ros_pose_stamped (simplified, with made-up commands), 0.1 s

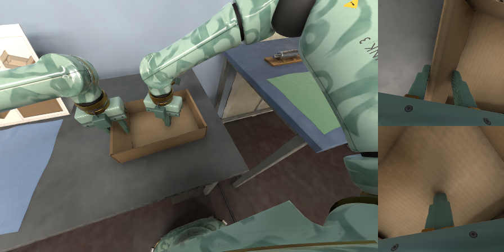R 535 -30 15, 0 0 -100, -49 -87 0, 0. L 529 136 39, -1 -3 -100, 3 -100 3, 37. Base. Head -17 54. Camera 232 -22 398, 56 -17 -81, -29 -96 0
right_pose: {position: {x: 0.5351, y: -0.0304, z: 0.0148}, orientation: {x: -0.967, y: 0.255, z: -0.001, w: 0.002}}
right_gripper: {position: 0.0000}
left_pose: {position: {x: 0.5288, y: 0.1358, z: 0.0386}, orientation: {x: 1.000, y: 0.014, z: -0.003, w: 0.014}}
left_gripper: {position: 0.0367}
base: {forward: 0.0000, left: 0.0000, turn_left: 0.000}
head: {pan: -0.299, tilt: 0.949}

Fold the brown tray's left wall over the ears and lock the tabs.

right_pose: {position: {x: 0.5346, y: -0.0301, z: 0.0053}, orientation: {x: -0.967, y: 0.255, z: 0.003, w: 0.001}}
left_pose: {position: {x: 0.5296, y: 0.1366, z: 0.0321}, orientation: {x: 1.000, y: 0.014, z: -0.005, w: 0.004}}
left_gripper: {position: 0.0327}
